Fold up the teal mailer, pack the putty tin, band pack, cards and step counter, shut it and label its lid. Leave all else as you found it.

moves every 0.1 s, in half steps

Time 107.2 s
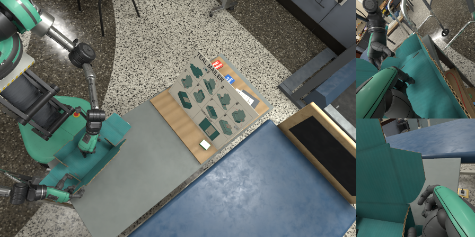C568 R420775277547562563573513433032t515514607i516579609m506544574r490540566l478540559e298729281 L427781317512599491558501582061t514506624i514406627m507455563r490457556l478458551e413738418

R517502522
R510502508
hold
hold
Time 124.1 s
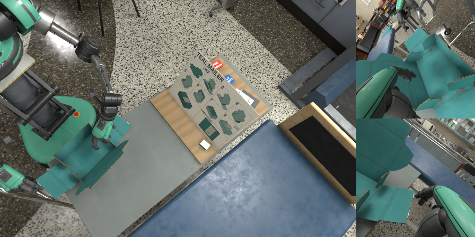C568 R377759275520598496574482435096t515489623i522604625m506596626r490540566l478539559e265730296 L447757325513599491557500582096t515512623i524394624m506394625r490459566l479461560e422727420

hold
hold
Ri500501500
hold
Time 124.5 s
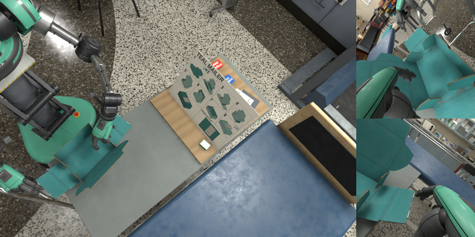C568 R377759275520598496574482435096t515488623i524606624m506606625r490540566l478539559e265730296 L447757325513599491557500582096t515512623i524394624m506394625r490459566l479461560e422727420

hold
hold
L499504501499500499500t500499500i500505501m500502500
L499510501t500496501i500509501m500505500
L499514501499500499500t500493501i500509501
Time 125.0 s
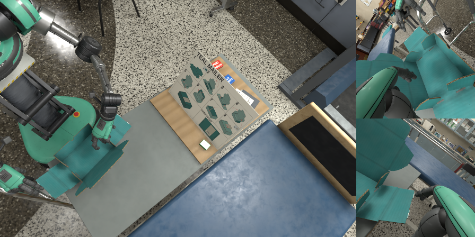C568 R377759275520598496574482435096t515488623i524606624m506606625r490540566l478539559e265730296 L447758325513599491557500582096t515510623i524399625m506396625r490459566l479461560e422728421

L499512501t500492501i500506500m500505500
L499512501499500499500t500493500i500506500m500505500
L500512503t500495500i500506500m500505500
L500512503499500499500t500495500i500506500m500505500
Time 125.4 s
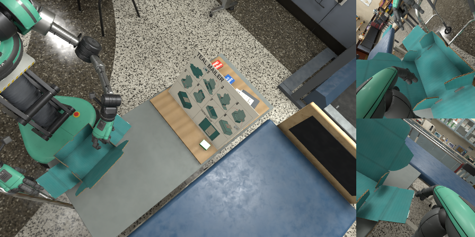C568 R377759275520598496574482435096t515488623i524606624m506606625r490540566l478539559e265730296 L446761325514598490557500582081t515501624i524408625m506402625r490459566l479461560e421729422

L499512501t500494500i500506500m500505500
L499512501499500499500t500494500i500506500m500505500
L500514500t500494500i500506500m500505500
L500518500t500494500i500506500m500505500
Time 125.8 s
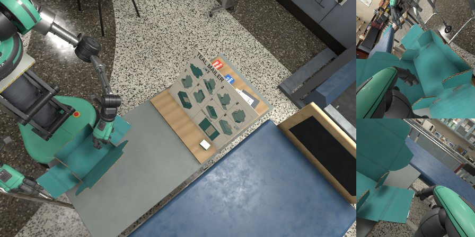C568 R377759275520598496574482435096t515488623i524606624m506606625r490540566l478539559e265730296 L446763325515598489557500582068t515495624i524416625m506408625r490459566l479461560e420730423

L499522501t500495500i500505500m500505500
L499524501t500495500i500505500m500505500
L500526500t500495500i500505500m500505500
L500526500t500496500i500505500m500505500
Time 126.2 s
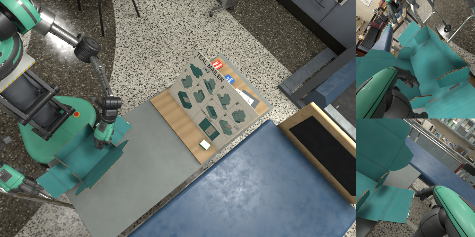C568 R377759275520598496574482435096t515488623i524606624m506606625r490540566l478539559e265730296 L446769325515598489557500582055t515489624i524422625m506414625r490459566l479461560e419732423

L500526500t500496500i500505500m500505500
L500524500t500496500i500505500m500505500
L499522501t500496500i500504500m500505500
L499514501t500496500i500504500m500505500
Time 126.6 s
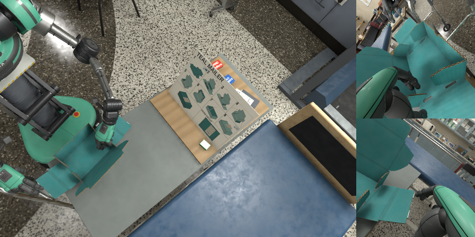C568 R377759275520598496574482435096t515488623i524606624m506606625r490540566l478539559e265730296 L446774326515598489557500582044t515484624i524428625m506421625r490459566l479461560e418733423

L500506500t500496500i500504500m500505500
Lt500496500i500504500m500505500
Lt500496500i500504500m501505500
Lt500496500i500504500m501505500
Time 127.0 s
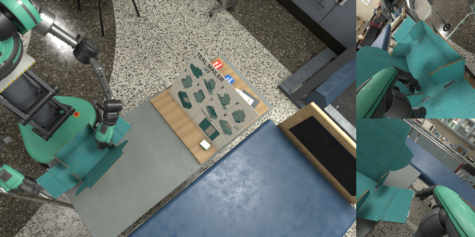C568 R377759275520598496574482435096t515488623i524606624m506606625r490540566l478539559e265730296 L446775326515598489557500582034t515479624i524433625m506427625r490459566l479461560e418734423

Lt500496500i500504500m500505500
L500498500t500496500i500504500m500505500
Lt500496500i500504500m500505500
Lt500496500i500505500m500505500
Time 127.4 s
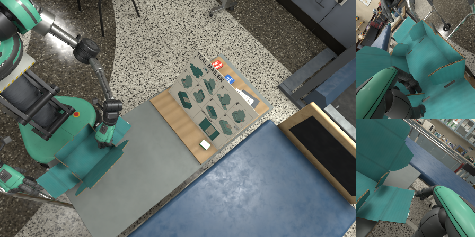C568 R377759275520598496574482435096t515488623i524606624m506606625r490540566l478539559e265730296 L446775325515598489557500582024t515475624i524438625m506433625r490459566l479461560e418734423

Lt500496500i500505500m500505500
Lt500496500i500505500m500505500
Lt500495500i500505500m500505500
Lt500495500i500505500m500505500
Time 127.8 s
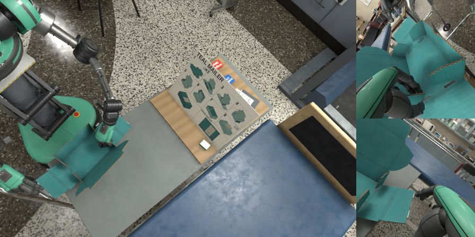C568 R377759275520598496574482435096t515488623i524606624m506606625r490540566l478539559e265730296 L446775325515598489557500582013t515470624i524444625m506439625r490459566l479461560e418734423

Lt500495500i500505500m500505500
Lt500495500i500504500m500505500
Lt500495500i500503500m500505500
Lt500495500m500505500
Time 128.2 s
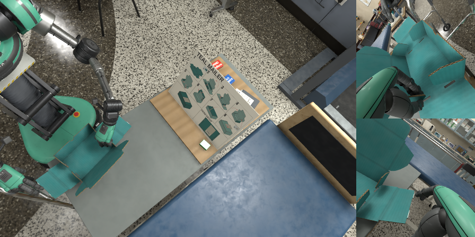C568 R377759275520598496574482435096t515488623i524606624m506606625r490540566l478539559e265730296 L446775325515598489557500582002t515464625i524448626m506445626r490459566l479461560e418734423

Lt500499499m500501499
L499500501500500497500t501489496i498507497m499504497r500500499l500500499
L496508504496500493500t502478491i496512495m499509494r500500497l500500497
L493514507492500488500t503472487i496515493m499512493
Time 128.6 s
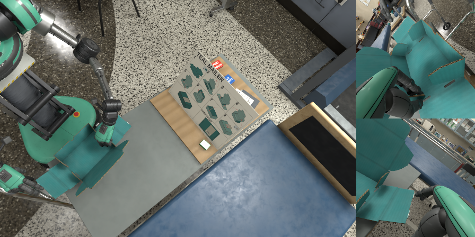C568 R377759275520598496574482435096t515488623i524606624m506606625r490540566l478539559e265730296 L446775326518598488557500582000t515462624i524450625m506448624r490459565l479461559e417734424

L491516508491500487500r500500497
L491516508491500487500i496515493r500500497l501499498
R500500500 L491518505491500487500m498511495l501499498
L493520507491500487500r500500497l501499498
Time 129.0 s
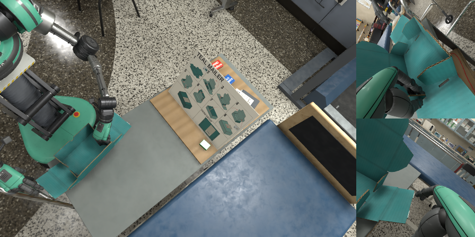C568 R377759275520598496574482435096t515488623i524606624m506606625r490540566l478539559e264730296 L445778327527594481557500582000t516462624i527451625m508449623r490459561l479460555e415738430

L494520505t503472487i492513494m498509496r500500497l500500498e495506521
L497524503
L500526500t504472487r500499497l500500498
L500530500
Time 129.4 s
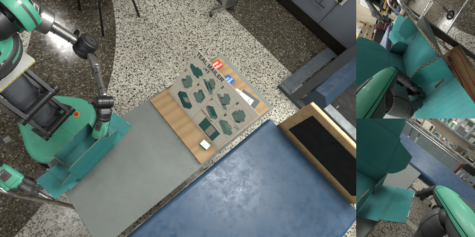C568 R377759275520598496574482435096t515488623i524606624m506606625r490540566l478539559e264730296 L444779327531592478556501583000t515463624i526452625m507450623r490459558l479460553e414739433

L501530501t503471487i493511495m498510495l500499498
hold
L503530500503500500500r499499499
Li498512494l500499499
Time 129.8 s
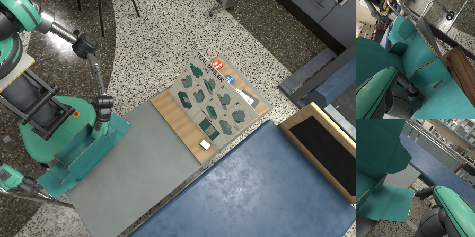C568 R377759276520598496574482435096t515488623i524606624m506606625r490540566l478539559e264730296 L443780327531592478557501583000t512463624i520453625m507451623r490458556l479459551e414739433

hold
hold
hold
hold
hold
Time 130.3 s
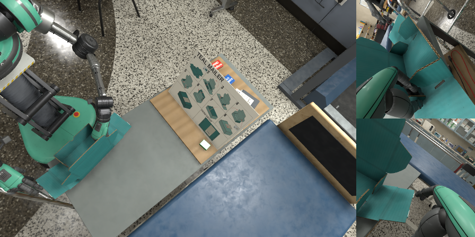C568 R377759275520598496574482435096t515488623i524606624m506606625r490540566l478539559e264730296 L444780327532592477556501583000t514464624i524453624m507451623r490458556l478458551e414739433

Re497476481
Re493454466
Re495446462
Re496444463
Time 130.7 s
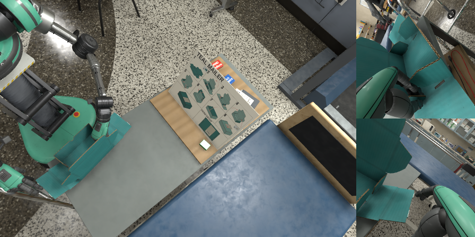C568 R377759275520598496574482435096t515488623i524606624m506606625r490540566l478539559e263723291 L444780327532592477556501583000t514464624i524453624m507451623r490458556l478458551e414739433

R503504497501502501500t500508502i500498501m500496501e500450467
R495522491498510504500t500510501i500492501m500491500e501478486
R488540484497518506500i500489501m500488500
R492552488498518504500t500505500i500490500m500490500
